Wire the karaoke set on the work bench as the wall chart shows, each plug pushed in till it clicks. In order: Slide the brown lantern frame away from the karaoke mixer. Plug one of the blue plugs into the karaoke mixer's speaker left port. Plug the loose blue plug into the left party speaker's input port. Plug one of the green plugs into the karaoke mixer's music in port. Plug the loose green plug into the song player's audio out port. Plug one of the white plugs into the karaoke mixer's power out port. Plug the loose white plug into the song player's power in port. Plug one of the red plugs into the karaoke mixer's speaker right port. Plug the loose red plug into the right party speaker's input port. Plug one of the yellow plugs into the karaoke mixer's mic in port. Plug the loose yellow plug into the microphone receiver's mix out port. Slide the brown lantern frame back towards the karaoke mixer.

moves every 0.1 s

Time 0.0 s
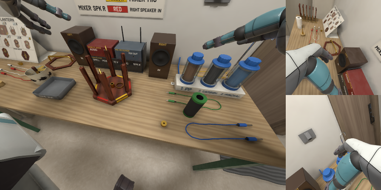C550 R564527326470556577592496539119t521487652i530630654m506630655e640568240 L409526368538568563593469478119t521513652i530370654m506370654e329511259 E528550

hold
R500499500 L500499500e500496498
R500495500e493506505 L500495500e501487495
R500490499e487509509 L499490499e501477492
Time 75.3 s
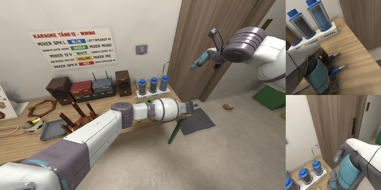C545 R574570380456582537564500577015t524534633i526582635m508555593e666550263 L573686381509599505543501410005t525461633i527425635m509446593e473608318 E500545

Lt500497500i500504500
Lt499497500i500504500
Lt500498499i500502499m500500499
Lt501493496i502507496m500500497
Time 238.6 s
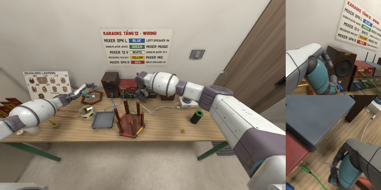C545 R487665399439579497578561513000t525544633i528568635m509555579e588587327 L397645405582552525501542409015t524467633i526417635m509445593e346588265 E500545

R501531482501514503500
R501525484501511503500
R501516490501507502500e506509494
hold
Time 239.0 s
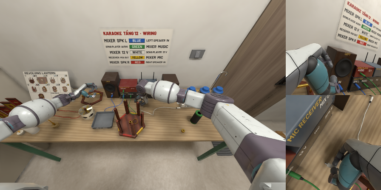C545 R487675393436576508577564501000t525544633i528568635m509555579e591595322 L397644405582552525501542409015t524467633i526417635m509445593e346588265 E500545

hold
hold
hold
hold
hold
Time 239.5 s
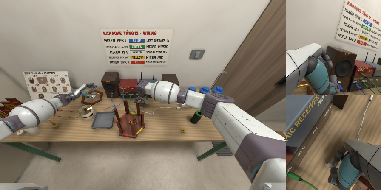C545 R487675393436576508577564501000t525544633i528568635m509555579e591594322 L397644405582552525501542409015t524467633i526417635m509445593e346588265 E500545

R499500500 L499500501
R499500501
hold
hold
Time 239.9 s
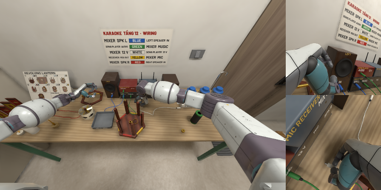C545 R487675393436576508577564501000t525544633i528568635m509555579e591594322 L396644405582552525501542409015t524467633i526417635m509445593e346588265 E500545

hold
R500500508501502500500
R501500517501503500500
R501500526501503500500
R501500530502503500500
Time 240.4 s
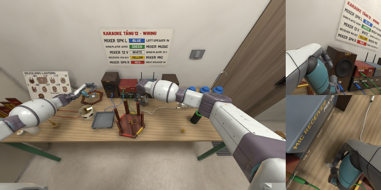C545 R487675399436576510577564499000t525544633i528568635m509555579e588594324 L396644405582552525501542409015t524467633i526417635m509445593e346588265 E500545

R500500527502503500500t500513495
R500500521e488495505
R500499511
hold
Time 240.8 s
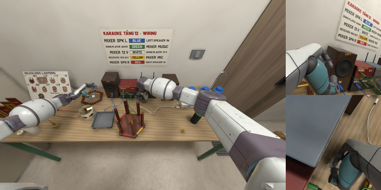C545 R487675408436576513577564499000t525544633i528568635m509555579e583593326 L396644405582552525501542409015t524467633i526417635m509445593e346588265 E500545

hold
R500500500
hold
hold
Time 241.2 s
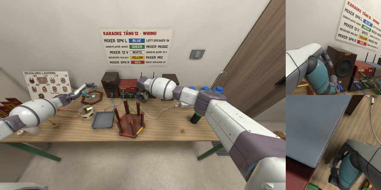C545 R487675408436576513577564499000t525544633i528569635m509555579e583593326 L396644405582552525501542409015t524467633i526417635m509445593e346588266 E500545

R499500506500501500500
R499500511
R499499513500501500500
R500500510
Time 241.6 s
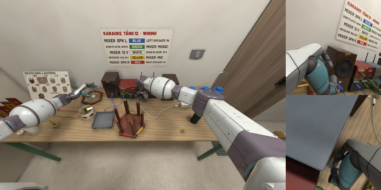C545 R487675412437576514577564498000t525544633i528569635m509555579e580593327 L396644405582552525501542409015t524467633i526417635m509445593e346588266 E500545

R500500508
R500500506501501500500
R500499505
hold
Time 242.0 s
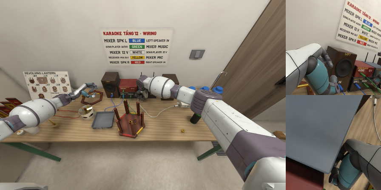C545 R487675414437576515577564497000t524544633i527569635m509555579e579593327 L396644405582552525501542409015t524467633i526417635m509445593e346588266 E500545

L500501501
hold
hold
R500499506
